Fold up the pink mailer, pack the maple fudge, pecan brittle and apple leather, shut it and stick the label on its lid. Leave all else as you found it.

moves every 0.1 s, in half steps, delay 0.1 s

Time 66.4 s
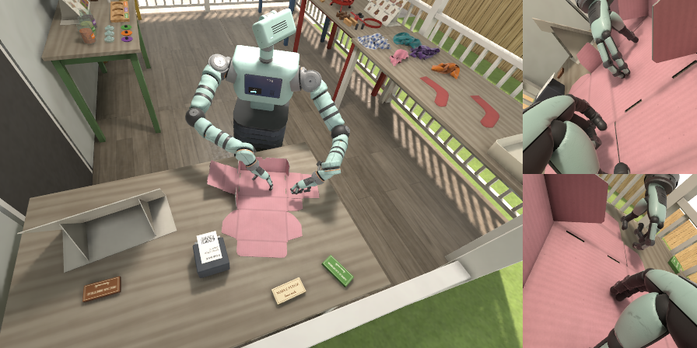C552 R517753435501600498586498449081t513489603i517590604m504589605e436698485 L562751415490599495594511532028t513489591i513433591m505464562e613717489

L498522429503490501500
L497512459
Rm499503501 L497504486
L499500498
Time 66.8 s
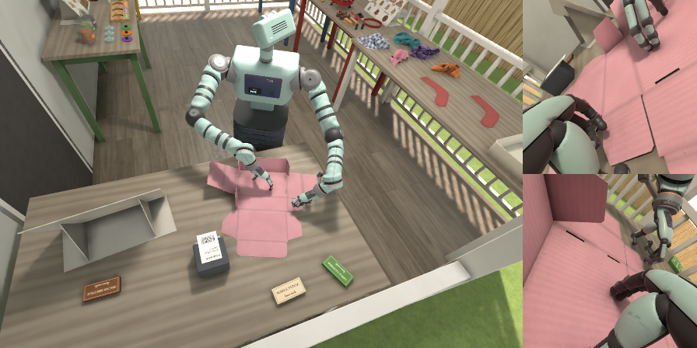C552 R517753435501600498586498449081t513489603i517590604m504590605e436698485 L562754405489599497593511536028t513489591i513433591m505464562e605715483

hold
L500502500
L497510499
L496518500
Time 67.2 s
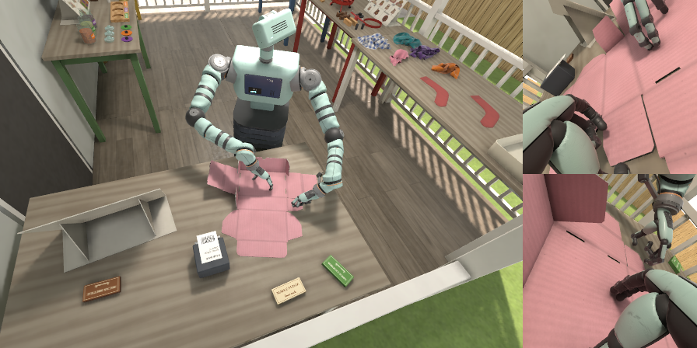C552 R517753435501600498586498449081t513489603i517590604m504590605e436698485 L561755405490599496593511536028t513489591i513433591m505464562e605715483

Rm499504501 L493514499
L488506499
hold
Rt500500499
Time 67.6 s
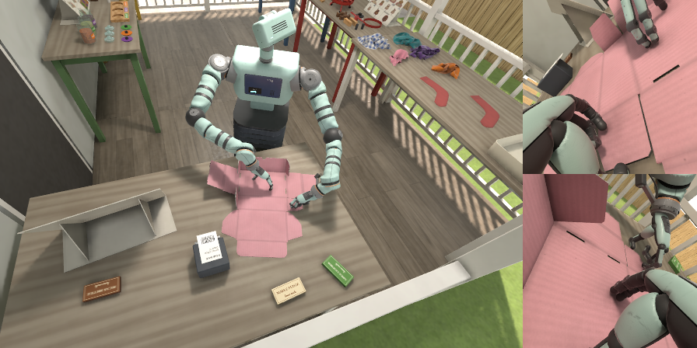C552 R517753435501600498586498449081t513490603i517590604m503590605e436698485 L560756405490599496593511536028t512489590i513433591m505464562e604716483

L500498500
L502494499
Rt500500501 L508496498
L513502500
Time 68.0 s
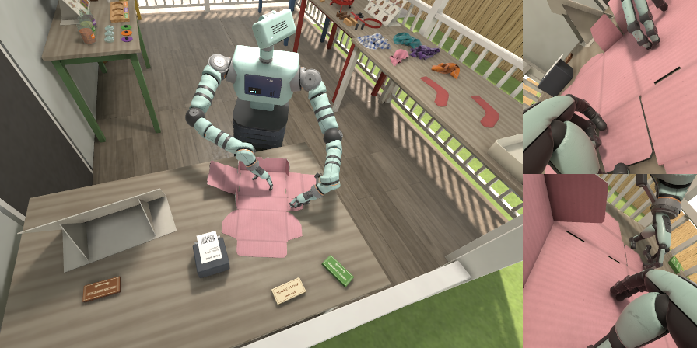C552 R517753435501600498586498449081t513489602i517590604m504590605e436698485 L560755405490599496593511536028t513489591i513433591m505464562e604716483

L509508500
L500508500
L493506499
L488506499
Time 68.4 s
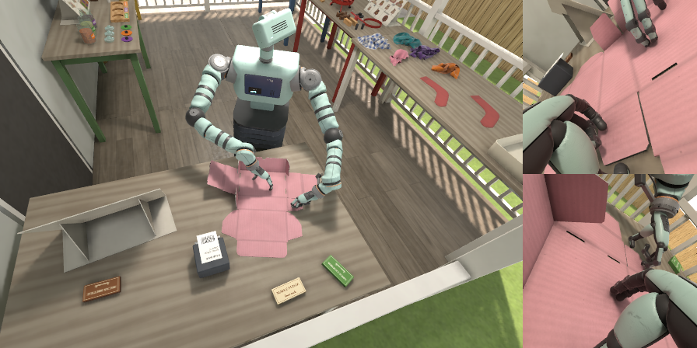C552 R517753435501600498586498449081t513489603i517590604m503590605e436698485 L561756405490599496593511536028t512489590i513433591m505464562e604716483

L490504498
L496502500t501500500
L497492499499500503500
L497480499
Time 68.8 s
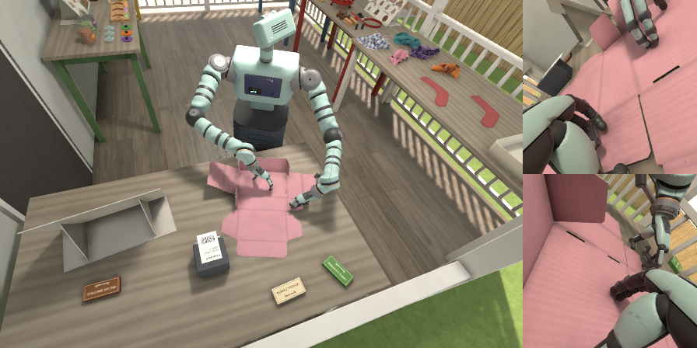C552 R517753435501600498586498449081t513489603i517590604m503590605e436698485 L560755405489599496593511536029t512490591i513433591m505464562e604716483

Rm499504500 L493470499
L488466499t501499500
L484464499
L479464499t502498499
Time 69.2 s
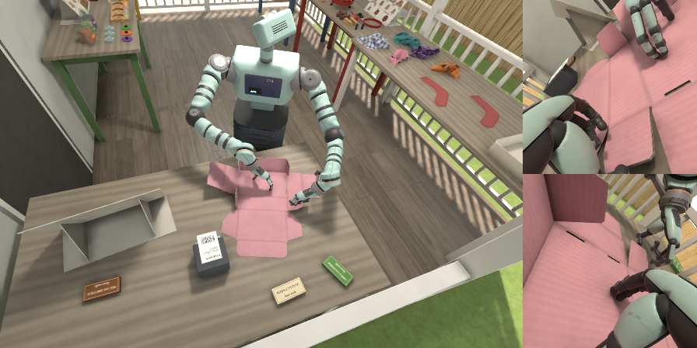C552 R517753435501600498586498449081t513489603i517590604m503589605e436698485 L558749405489599495593512536029t512490591i513433591m505464562e605714482

L478470500
Rt500501500 L478476500
L496484500499500503500t502498499
L518496500498500505500
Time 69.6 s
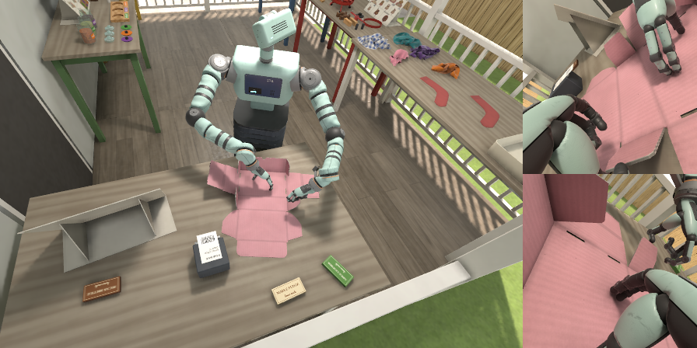C552 R517753435501600499586498449081t513489603i517590604m504590605e436698485 L555743405489599495593512536027t514488590i513433591m505464562e605712481

Rt500502501i500499501m499502501 L536524500497500508500t499500500
Rt500506502i500496502m500498501 L542550499498500510500t499501500
Rt500507502m500497501 L529556499497500508500
Rt500504501i500497501m500498501 L511548499496500506500
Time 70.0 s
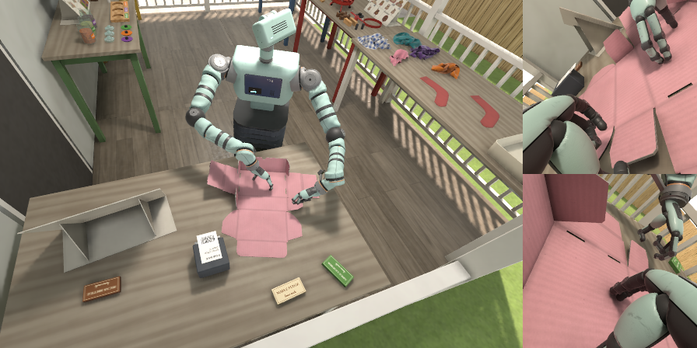C552 R517753435501600499586498449081t513491604i517588605m504590604e436698485 L561750405483598494592518536027t513488590i513433591m505464562e607714483

L494528501497500504500
Rt500501501i500501500 L480508501
Rt500501500m500499501 L475500499
Rt501500500m500500501 L473492500498500501500
